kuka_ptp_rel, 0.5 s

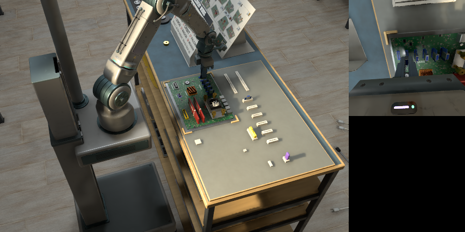R joints -26 36 -5 108 5 35 18, 515 183 69, 0 0 -100, -1 -100 0, 7. Torso joints 541. Base. Camera -25 -1017 1257, 20 63 -75, 95 -32 -1

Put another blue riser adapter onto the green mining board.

PTP_REL {A1 -0.07, A2 0.58, A3 -0.09, A4 -0.14, A5 0.19, A6 -0.42, A7 0.36}
GRIP(0.0)
